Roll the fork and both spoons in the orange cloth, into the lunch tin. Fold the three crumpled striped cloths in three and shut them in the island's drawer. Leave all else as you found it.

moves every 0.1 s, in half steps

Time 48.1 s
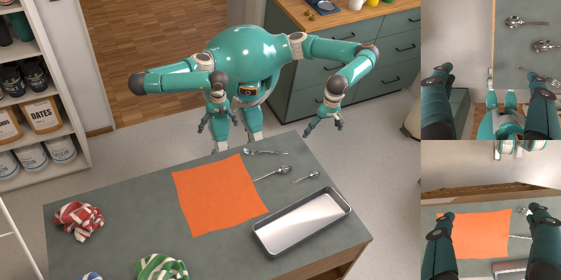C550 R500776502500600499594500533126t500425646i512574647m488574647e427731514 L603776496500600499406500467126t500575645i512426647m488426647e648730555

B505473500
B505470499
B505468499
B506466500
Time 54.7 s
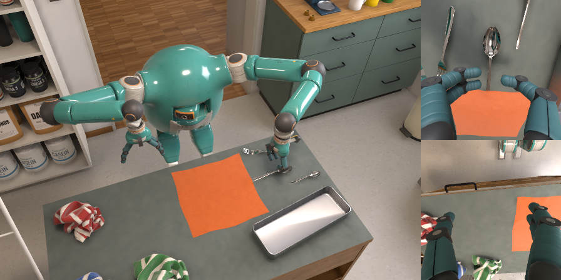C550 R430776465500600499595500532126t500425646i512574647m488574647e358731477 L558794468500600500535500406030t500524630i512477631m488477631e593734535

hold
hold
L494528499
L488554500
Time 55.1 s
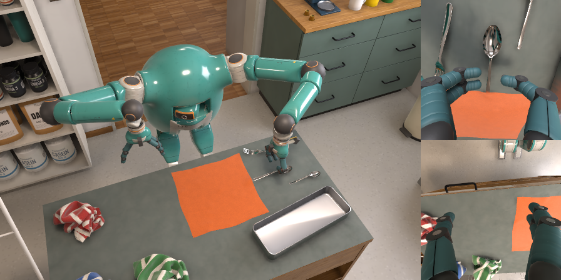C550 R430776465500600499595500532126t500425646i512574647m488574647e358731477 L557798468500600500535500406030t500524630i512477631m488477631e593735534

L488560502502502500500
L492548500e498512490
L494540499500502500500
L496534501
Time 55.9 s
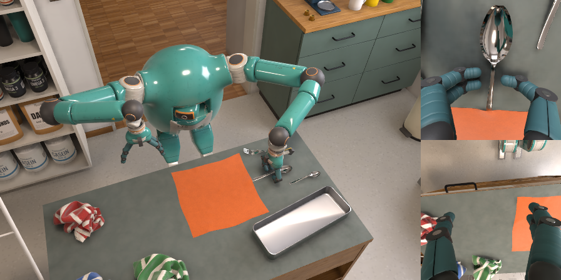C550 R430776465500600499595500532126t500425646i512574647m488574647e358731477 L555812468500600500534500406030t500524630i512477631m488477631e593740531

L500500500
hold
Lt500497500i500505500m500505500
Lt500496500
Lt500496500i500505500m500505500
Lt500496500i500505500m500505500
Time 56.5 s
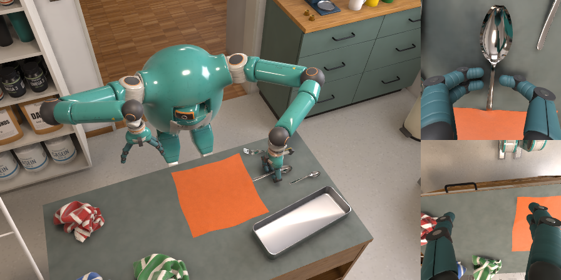C550 R430776465500600499595500532126t500425646i512574647m488574647e358731477 L555812468500600500534500406022t500521630i512482631m488482631e593740531

Li500505500m500505500
Lt500497500i500505500m500505500
Lt500496500i500505500m500505500
Lt500496500i500505500m500505500
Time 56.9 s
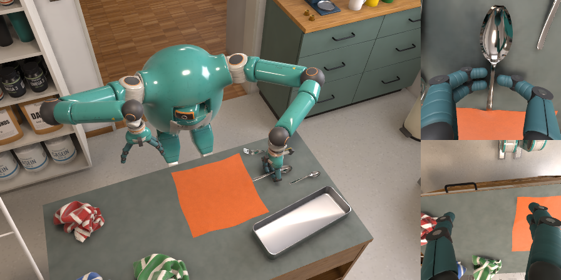C550 R430776465500600499595500532126t500425646i512574647m488574647e358731477 L555812468500600500534500406013t500517630i512487631m488487631e593740531

Lt500496500i500505500m500505500
Lt500496500i500505500m500505500
Lt500495500i500505500m500505500
Lt500498499i500505499m500501499
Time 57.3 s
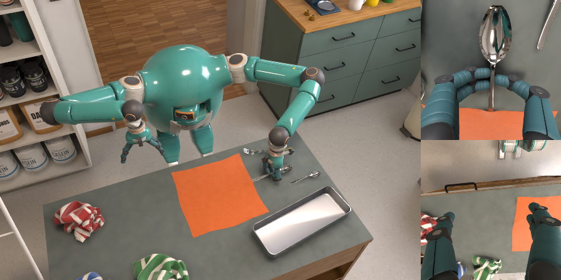C550 R430776465500600499595500532126t500425646i512574647m488574647e358731477 L555812468500600500534500406003t500513630i512493631m488492631e593740531

Lt500499498i500501498m500501498
Lt500498497i500502498m500503498
Lt500496497i500502498m500504498
hold
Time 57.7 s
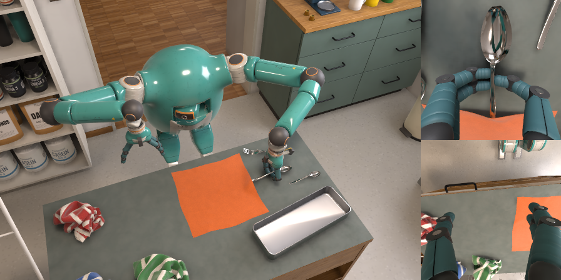C550 R430776465500600499595500532126t500425646i512574647m488574647e358731477 L555812468500600500534500406000t500511628i512494630m488494630e593740531

Lt500496499i500503499m500504499
Lt500497499i500503499
hold
Lt500498499i500502499m500502499
Lt500498499m500502499
Li500502500
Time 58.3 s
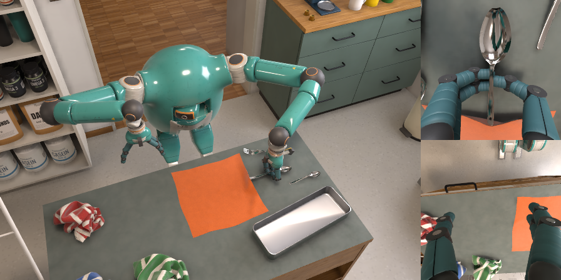C550 R430776465500600499595500532126t500425646i512574647m488574647e358731477 L555812468500600500534500406000t500507627i512498629m488498629e593740531

Lt500498500
hold
Lt500497499i500502499m500502499
L507500503
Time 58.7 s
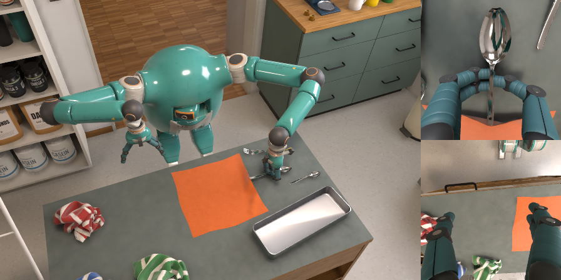C550 R430776465500600499595500532126t500425646i512574647m488574647e358731477 L555812468500600500534500406000t500507628i512498629m488498629e593740531

L513500504
L515500505
L513498506
L513498506
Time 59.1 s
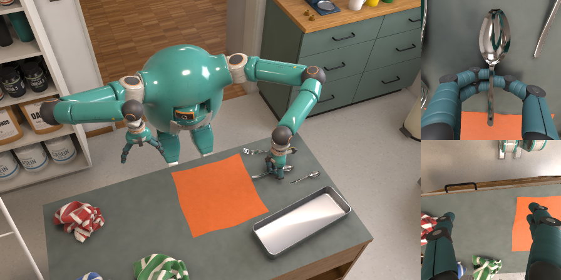C550 R430776465500600499595500532126t500425646i512574647m488574647e358731477 L559812470500600500534500406000t500507627i512498629m488498629e594740534

L511498504
L511496504
L509490502
L507486503
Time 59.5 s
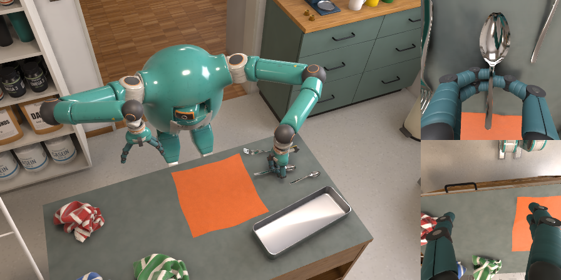C550 R430776465500600499595500532126t500425646i512574647m488574647e358731477 L561810470500600500534500406000t500507627i512498629m488498629e595740535

L507484503
L504488501t500499500i500501500m500501500
Lt500500501i500500501m500500501
Li500501500m500501500
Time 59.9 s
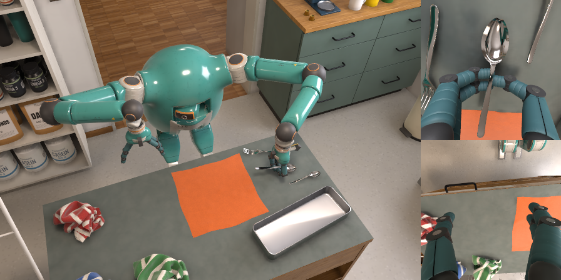C550 R430776465500600499595500532126t500425646i512574647m488574647e358731477 L561808471500600500534500406000t500507628i512497630m488497630e596739536

Lt500499499
Lt500498499m500502499
Lt500497498i500502498
Lt500498499i500502499
L500502500t500499500i500500499m500501500
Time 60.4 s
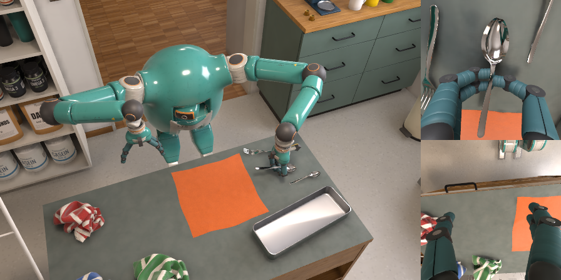C550 R430776465500600499595500532126t500425646i512574647m488574647e358731477 L561808471500600500534500406000t500507628i512498630m488498630e595739536

L502508502
L502512502
L502512502i500501499m500501499
L502512502t500499499i500502499
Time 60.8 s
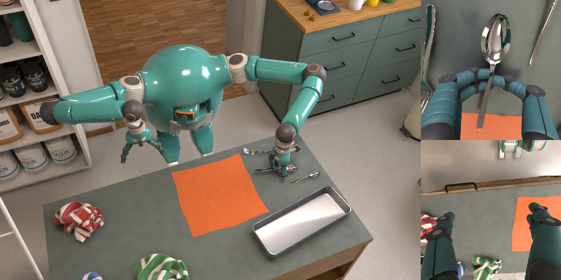C550 R430776465500600499595500532126t500425646i512574647m488574647e358731477 L562810471500600500534500406000t500507629i512497630m488497630e596740536

L502512502i500501500
L502510500
hold
hold
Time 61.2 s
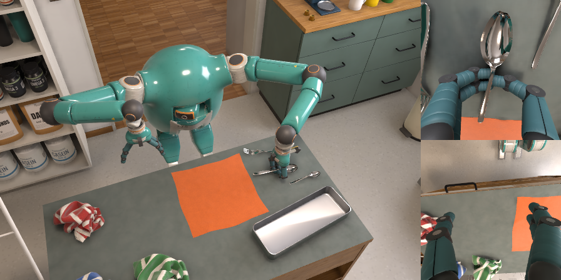C550 R430776465500600499595500532126t500425646i512574647m488574647e358731477 L562812471500600500534500406000t500507628i512497630m488497630e596741536

hold
Lt500501500i500499500m500499500
Lt500508502i500491501m500491501
Lt500514502i500485501m500485501
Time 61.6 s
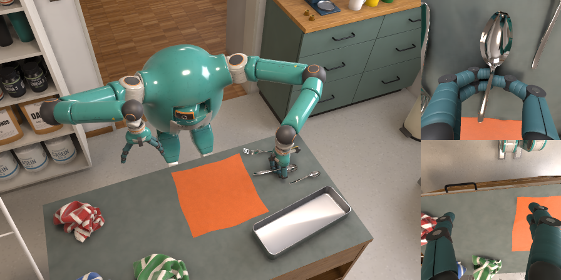C550 R430776465500600499595500532126t500425646i512574647m488574647e358731477 L562812471500600500534500406000t500509629i512495630m488495630e596741536

Lt500516502i500482500m500482500
hold
Lt500507501m500492500
Lt500505501
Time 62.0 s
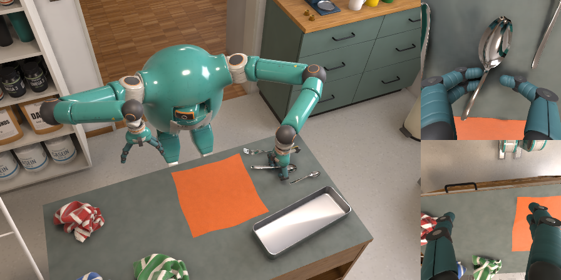C550 R430776465500600499595500532126t500425646i512574647m488574647e358731477 L562812471500600500534500406028t500523630i512478630m488479630e596741536

hold
Lt500503499
hold
Lt500500499
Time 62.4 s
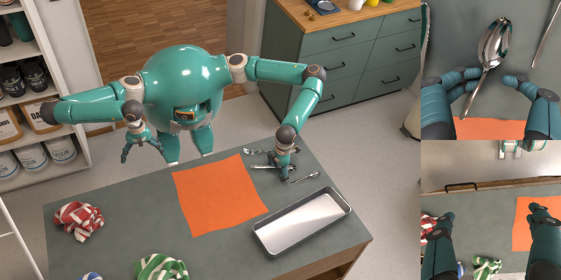C550 R430776465500600499595500532126t500425646i512574647m488574647e358731477 L562812471500600500534500406032t500527629i512477630m488477631e596741536

Lt500498500
hold
Lt500498500
hold
L500488502
L502468502
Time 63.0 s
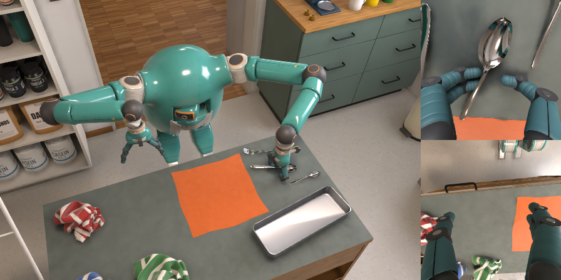C550 R430776465500600499595500532126t500425646i512574647m488574647e358731477 L562811471500600500534500406030t500524629i512477630m488477631e596741537

L504452501
L504448501
L504462501
L502482502
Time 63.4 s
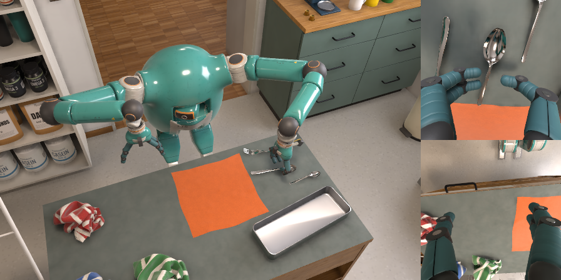C550 R430776465500600499595500532126t500425646i512574647m488574647e358731477 L563802471500600500534500406030t500524629i512477630m488477631e596737538

L500496500
hold
hold
hold
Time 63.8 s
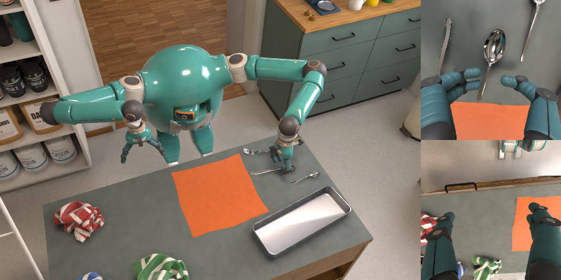C550 R430776465500600499595500532126t500425646i512574647m488574647e358731477 L563801471500600500534500406030t500524629i512477630m488477631e596737538

Lt500502502i500498502m500498502
Lt500511510i500487511m500487510
Lt500529517i500469517m500469517
Lt500543514i500461514m500461514
Lt500537506i500466506m500466506
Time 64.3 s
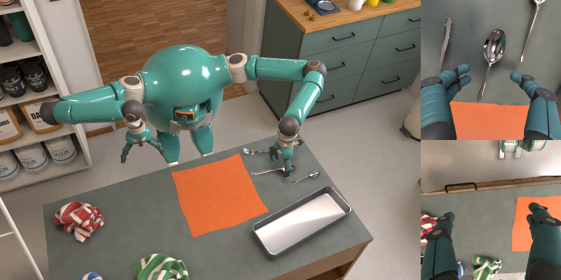C550 R430776465500600499595500532126t500425646i512574647m488574647e358731477 L563801471500600500534500406084t500551646i512450647m488449647e596737538

Lt500523500
Lt500510498i500488498m500488498
Li500493499
Lm500496499
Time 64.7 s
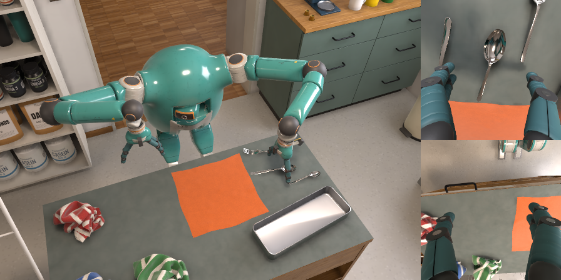C550 R430776465500600499595500532126t500425646i512574647m488574647e358731477 L563801471500600500534500406126t500574646i512428647m488428647e596737538

L500500500500502500500t500492500i500509500m500509500
L498500500500504500500t500487500i500512500m500512500
L498502502500506500500t500488500i500511500m500512500
L498502502500506500500t500491499i500510499m500511499
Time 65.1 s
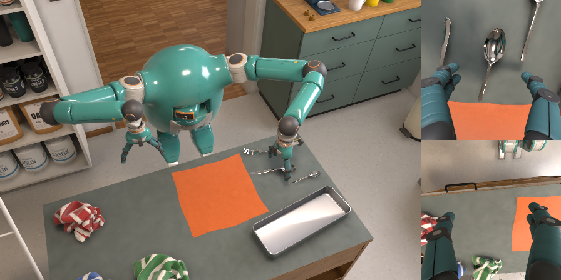C550 R430776465500600499595500532126t500425646i512574647m488574647e358731477 L563801472500600500531500405106t500562646i512438647m488439647e596737538

L498502500500506500500t500494500i500511500m500511500
L498500500500506500500t500495500i500511500m500512500
L498500500500506500500t500495500i500512500m500512500
L498502502500504500500t500493500i500511500m500512500
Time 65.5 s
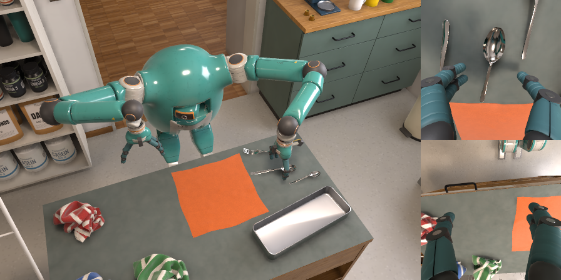C550 R430776465500600499595500532126t500425646i512574647m488574647e358731477 L562801472500600500527500404085t500555646i512452647m488454647e596737538

L496502503500506500500t500492500i500511500m500512500
L496500501500506500500t500491500i500512500m500512500
L498500500500506500500t500491500i500512500m500512500
L498502500500506500500t500491500i500512500m500512500
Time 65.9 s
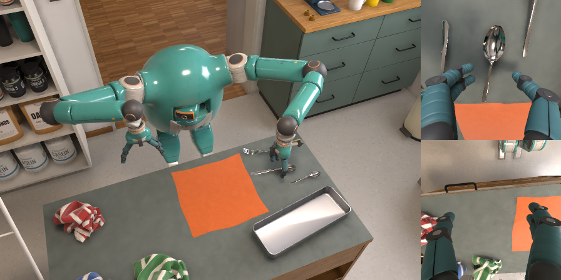C550 R430776465500600499595500532126t500425646i512574647m488574647e358731477 L562802472500600500523500403064t500546646i512464647m488466647e596738538

L498502502500506500500t500492500i500506500m500505500
L498502502500506500500t500489500i500505500m500505500
L498500500500506500500t500488500i500504500
L498500500500506500500t500495500i500501500m500501500
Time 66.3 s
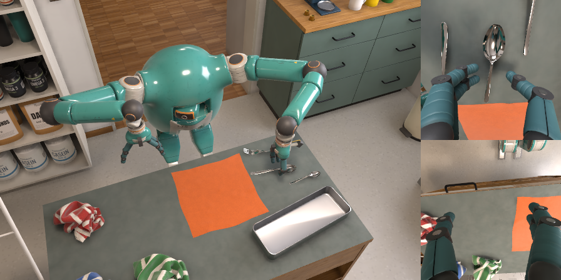C550 R430776465500600499595500532126t500425646i512574647m488574647e358731477 L561802472500600500519500402045t500534646i512471647m488473647e596738538

L496502501500506500500t500497499i500506499m500504499
L496502503500506500500t500496500i500502500m500501500
L498500500498506500500t500496499i500502499m500502499
L498500500498506500500t500493499i500503499m500504499
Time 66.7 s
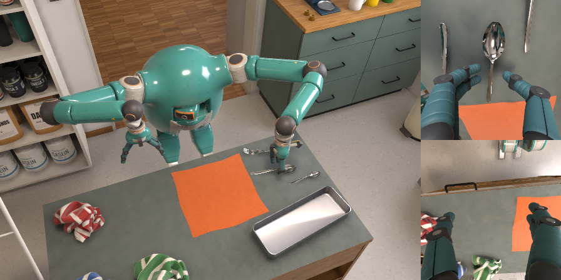C550 R430776465500600499595500532126t500425646i512574647m488574647e358731477 L561802473500600500514500401037t500529645i512475646m488475646e596738538

L498502500500504500500t500498500i500499500m500499500
hold
hold
hold
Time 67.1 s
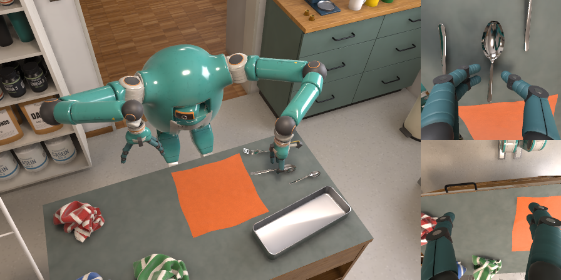C550 R430776465500600499595500532126t500425646i512574647m488574647e358731477 L561802473500600500512500401035t500527645i512474646m488474646e596738538

L500508500
L500518502
L500524502
L502522500
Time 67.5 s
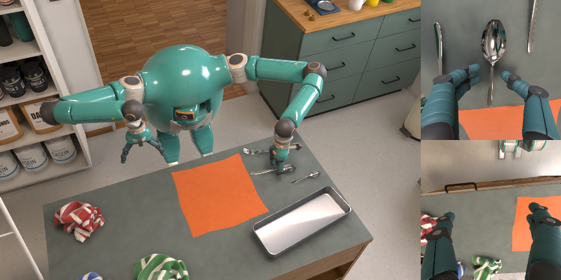C550 R430776465500600499595500532126t500425646i512574647m488574647e358731477 L561806473500600500512500401036t500527645i512474646m488474646e596739538

L500512500
L500504500e498494498
hold
hold
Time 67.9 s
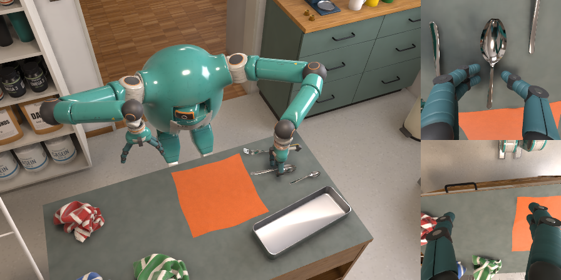C550 R430776465500600499595500532126t500425646i512574647m488574647e358731477 L561807473500600500512500401036t500527645i512474646m488474646e596739538

Lt500496500i500504500m500503500
Lt500495500m500504500
Lt500495500i500505500
Lt500495500i500505500m500504500
Lt500495500i500504500m500504500
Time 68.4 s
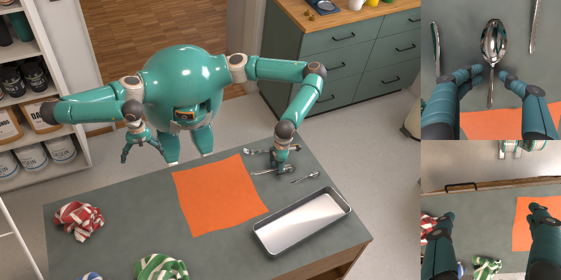C550 R430776465500600499595500532126t500425646i512574647m488574647e358731477 L561807473500600500512500401026t500521645i512479646m488478646e596739538

Lt500495500i500505500m500504500
Lt500495500i500505500m500504500
Lt500495500m500504500
Lt500495500i500505500m500504500
